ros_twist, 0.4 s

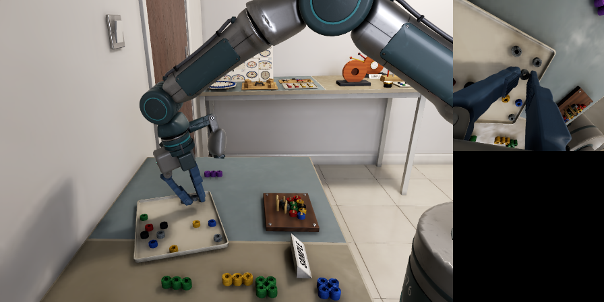R 636 -115 36, -21 -13 -97, -82 -52 25, 16. Base. Camera 426 544 432, 19 -91 -38, -98 -19 -3

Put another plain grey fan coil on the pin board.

twist: {linear: {x: -0.189, y: 0.004, z: 0.061}, angular: {x: 0.02, y: 0.00, z: 0.08}}
gripper: {position: 0.012}
cmd_vel: {linear: {x: 0.000, y: 0.000}, angular: {z: 0.000}}
